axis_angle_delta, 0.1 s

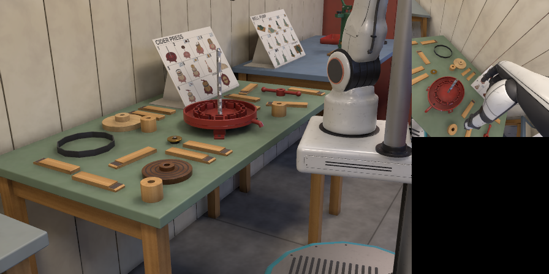R 399 -218 1195, 0 0 -100, 100 0 0, 88, tips 22 -10 176, 21 138 178, 8 62 106, -14 57 94, -30 55 85. Base. Camera 10 1393 1302, 32 -88 -34, -95 -32 -3

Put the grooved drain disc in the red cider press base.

position: 0.7 1.7 0.6; rotation: 0.65 0.29 0.70 3.6; gripper: 7.3; thumb: 0.0 1.3 0.0; index: 0.0 -1.1 0.0; middle: 0.0 -0.1 0.0; ring: 0.0 0.0 0.0; little: 0.1 0.0 0.0
